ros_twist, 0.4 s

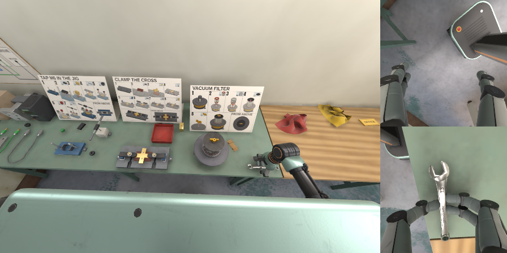R 329 -389 873, 0 0 -100, 100 -4 0, 8, tips 0 -14 129, 12 11 130, -12 11 130. L 108 330 832, 0 0 -100, -64 -77 0, 126, tips 0 75 145, 12 -74 147, -12 -74 147. Base. Camera 120 2 1609, 54 2 -84, 3 -100 0

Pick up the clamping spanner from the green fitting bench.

right_twist: {linear: {x: 0.041, y: 0.034, z: 0.103}, angular: {x: 0.00, y: 0.00, z: 0.62}}
right_gripper: {position: 0.000}
right_thumb: {thumb_x: 0.000, thumb_y: 0.005, thumb_z: -0.004}
right_index: {index_x: 0.000, index_y: -0.007, index_z: -0.002}
right_middle: {middle_x: 0.000, middle_y: -0.005, middle_z: -0.001}
left_twist: {linear: {x: 0.000, y: 0.000, z: 0.000}, angular: {x: 0.00, y: 0.00, z: 0.00}}
left_gripper: {position: 0.126}
left_thumb: {thumb_x: 0.000, thumb_y: 0.000, thumb_z: 0.000}
left_index: {index_x: 0.000, index_y: 0.000, index_z: 0.000}
left_middle: {middle_x: 0.000, middle_y: 0.000, middle_z: 0.000}
cmd_vel: {linear: {x: 0.000, y: 0.000}, angular: {z: 0.000}}
